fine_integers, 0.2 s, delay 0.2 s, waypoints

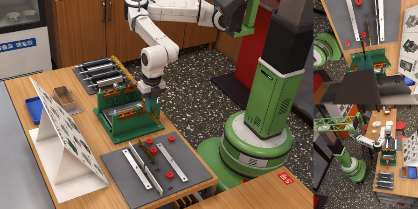R 748 154 1025, 0 0 -100, 100 2 0, 3. Base. Camera 1322 1177 1953, -40 -68 -61, -88 46 6
74760,15440,102536,-22018,-22399,-79,337,0,0,0

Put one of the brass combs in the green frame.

72259,-874,100258,-22128,-22305,-53,7,46,7,0
